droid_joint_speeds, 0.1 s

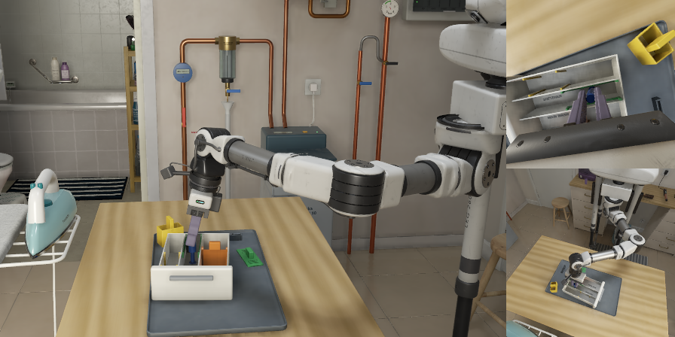R joints -39 95 87 95 96 85 130, 822 -77 67, 22 -1 -97, -10 -99 -2, 16. Torso joints 575. Camera 850 1208 604, -12 -95 -28, -99 12 1

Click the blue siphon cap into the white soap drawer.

[-0.01, -0.03, 0.04, 0.02, 0.04, -0.04, -0.01, 0.93, 0.000]
